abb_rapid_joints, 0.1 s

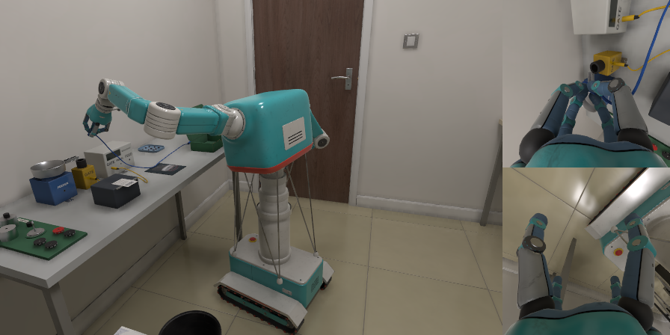R joints -11 43 -39 129 19 -86 -41, 177 -273 489, 0 0 -100, 0 100 0, 126, tips 0 -73 123, 72 0 123, 0 72 123, -72 0 123. L joints 119 123 -97 111 90 -64 70, 446 574 991, 67 13 -73, -38 -79 -48, 3, tips 0 11 120, 3 0 121, 0 -5 122, -15 0 121. Torso joints 266. Base. Camera -729 1184 1277, 55 -76 -36, -82 -57 -4
T_ROB_R: MoveAbsJ [-10.6,43.0,-38.6,129.3,19.2,-86.4,-41.2], vmax, fine, tool0;
T_ROB_R: g_MoveTo 126.1;
T_ROB_R: Set_thumb [0.0,-72.6,123.2];
T_ROB_R: Set_index [72.4,0.0,123.3];
T_ROB_R: Set_middle [0.0,72.4,123.3];
T_ROB_R: Set_ring [-72.4,0.0,123.3];
T_ROB_L: MoveAbsJ [119.4,123.4,-96.7,111.3,90.0,-63.7,69.6], vmax, fine, tool0;
T_ROB_L: g_MoveTo 2.6;
T_ROB_L: Set_thumb [0.0,10.7,120.0];
T_ROB_L: Set_index [2.8,0.0,120.9];
T_ROB_L: Set_middle [0.0,-5.4,122.0];
T_ROB_L: Set_ring [-15.0,0.0,121.4];
Set_torso [266.3];
Set_base [0.0,0.0,0.0];

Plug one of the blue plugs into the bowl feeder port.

T_ROB_R: Set_index [72.3,0.0,123.3];
T_ROB_R: Set_ring [-72.3,0.0,123.3];
T_ROB_L: MoveAbsJ [118.0,126.0,-96.8,103.7,94.6,-62.6,58.1], vmax, fine, tool0;
T_ROB_L: g_MoveTo 0.0;
T_ROB_L: Set_thumb [0.0,-9.4,105.0];
T_ROB_L: Set_index [-29.3,0.0,88.8];
T_ROB_L: Set_middle [0.0,28.8,87.8];
T_ROB_L: Set_ring [19.0,0.0,93.9];
